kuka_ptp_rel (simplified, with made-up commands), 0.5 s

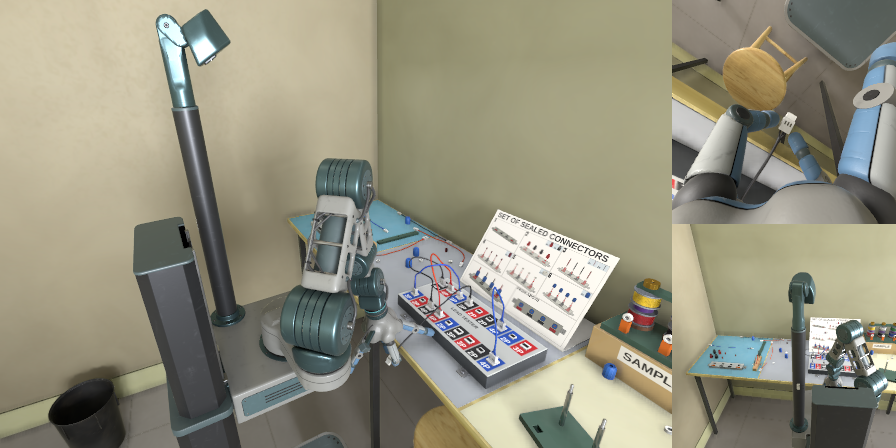R joints 87 -128 29 142 12 0 -38, 324 -33 -14, 25 -5 -97, 20 98 0, 24, tips 0 -22 158, 124 0 138, 0 22 157, -124 0 138. Torso joints 592. Base. Camera -129 -678 731, 39 83 -40, 89 -45 -5

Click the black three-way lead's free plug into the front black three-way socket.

PTP_REL {A1 -0.15, A2 0.09, A3 1.01, A4 -0.26, A5 0.01, A6 -0.72, A7 0.21}
GRIP(17.9)
SET_thumb({thumb_x 0.0, thumb_y 5.4, thumb_z -0.1})
SET_middle({middle_x 0.0, middle_y -5.6, middle_z -0.2})
